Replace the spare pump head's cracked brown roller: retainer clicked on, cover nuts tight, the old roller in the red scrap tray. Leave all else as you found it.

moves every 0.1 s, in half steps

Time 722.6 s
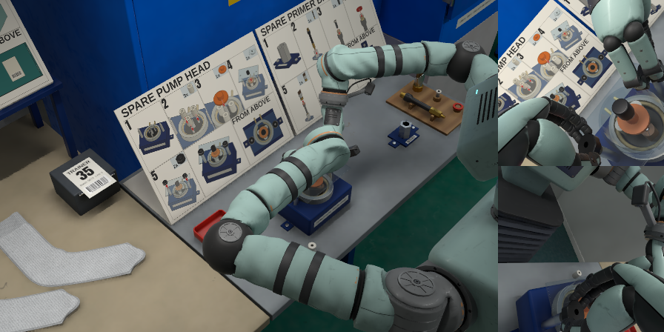C546 R541759509500600500485499401019t513523604i521554605m506556606e615718537 L519759488501600500568499426020t513477604i521444605m506444605e486716410

R501494497500456500500 L501492497501456504500
R500492496 L500490496
R500490496 L500490496t501485496i498508498m499508498
R500492496 L501492497500500500500t501488497i498506498m500506498
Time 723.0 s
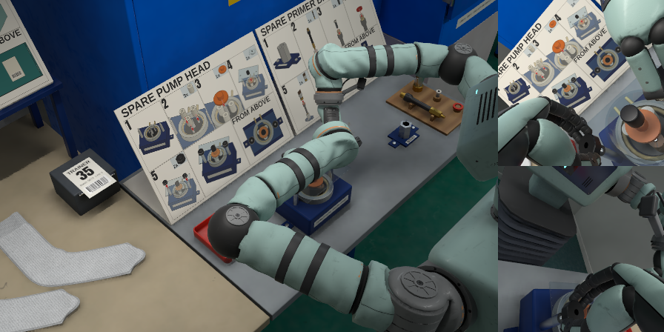C546 R541758509500600500497500400019t513523604i521554605m506556606e611718535 L519758488500600500576500435020t513477604i521445605m505444605e489710414

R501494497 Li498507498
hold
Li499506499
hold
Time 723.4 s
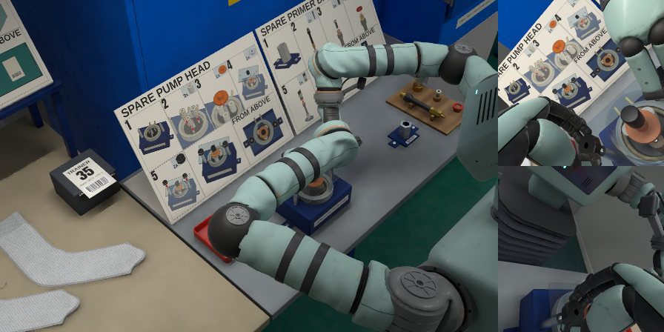C546 R540758509500600500497500400019t513523604i521554605m506556606e611718535 L519758488500600500576500435021t513477604i520444605m506444605e489710414

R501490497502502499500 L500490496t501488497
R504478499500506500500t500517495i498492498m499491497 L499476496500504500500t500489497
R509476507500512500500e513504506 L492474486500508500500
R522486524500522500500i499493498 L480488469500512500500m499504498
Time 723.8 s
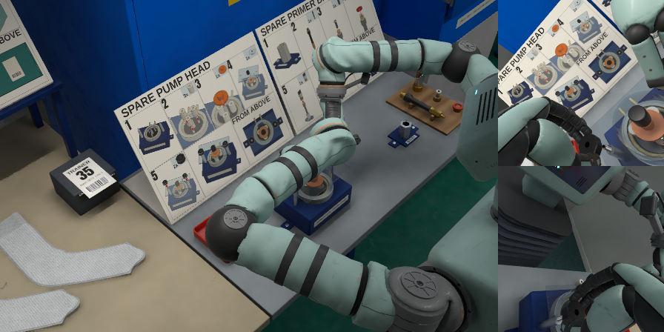C546 R541755510500600500492500400019t513523604i520554605m505556606e612717536 L518755486500600500574500432020t512477604i520444606m506445605e488709412

R533506535500528500500m500491496 L472514461500518500500
R533528536500532500500 L472548461500524500500
R530544533500534500500t500516495 L473572463500526500500t502487497i499507498m500505499
R525552531500534500500 L474582465500528500500t502486495i499508497m500506498
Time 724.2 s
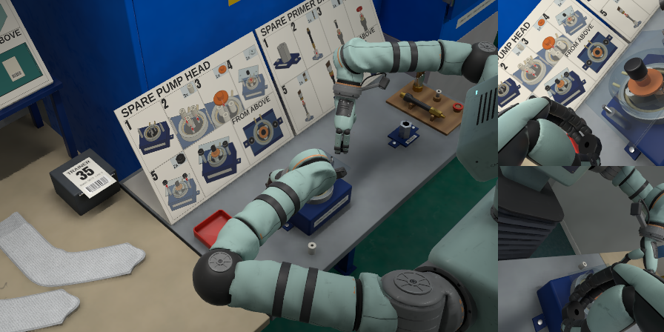C546 R548762519500600500465500406019t512523604i521554605m505556605e625721540 L511767478500600500559500419020t512477604i520444605m505445605e483719398

R522556524500534500500 L477580468500526500500t502485495
R517560517500534500500 L481572473501524502500
R516562513500534500500 L486562480501520502500t501492498i499505499m500504499
R514562514500534500500 L492552486500516500500t500499500i500501500m500501500
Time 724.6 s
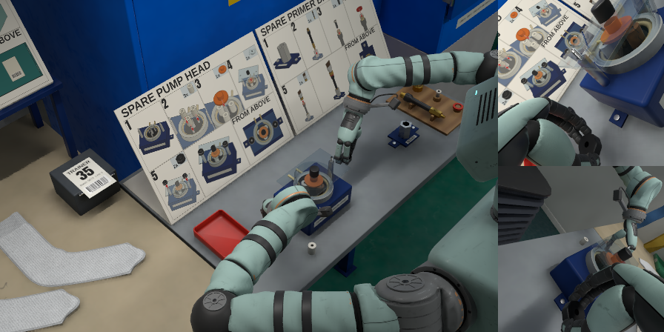C546 R552776523501600500441500419019t512523604i521553605m505556605e635727541 L507783472500600500544500410020t512477604i520444605m505445605e481731386

R511556511500532500500t501509498i499496499m500495498 L497538493500510500500t500501500i500499500m500499500
R508546505501524502500t500501500i500499500m500499500e517514500 L499524498t500501500i500499500m500498500
R505536502501516502500t500499500i500501500m500501500 L500514500t500502500i500498500m500498500
R502526499t500499500i500502500m500502500 L501504497t500502500i500497500m500497500
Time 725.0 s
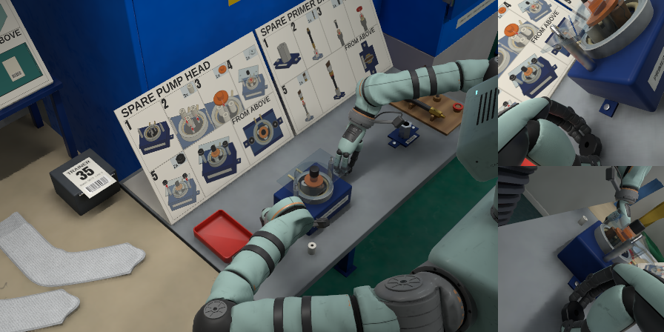C546 R553787524500600500429500430023t512521605i521555606m506557606e640731541 L506788472500600500541500409025t511479604i520442605m505442605e482735384

R502514499502502499500t500499500i500502500m500502500 Lt501505500i500495500m500495500
Rt500498500i500503500m500503500
R501496497500500500500t500495500i500507500m500505500
Ri499506500
